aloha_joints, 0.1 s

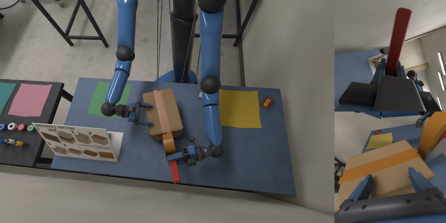R joints -17 45 49 58 -103 87, 562 124 212, -42 74 -53, 87 49 0, 94. L joints 30 43 40 91 -80 -39, 729 339 259, 64 -77 0, -40 -34 85, 26. Torso joints 711. Base. Camera 755 391 1067, -28 -21 -94, -47 88 -6
[0.526, 0.755, 0.691, 1.587, -1.399, -0.672, 0.28, -0.294, 0.787, 0.852, 1.013, -1.796, 1.510, 1.00, 0.711, 0.000, 0.000, 0.000]

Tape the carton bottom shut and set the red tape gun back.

[0.524, 0.755, 0.685, 1.588, -1.398, -0.657, 0.00, -0.297, 0.783, 0.843, 0.998, -1.788, 1.507, 1.00, 0.710, 0.000, 0.000, 0.000]
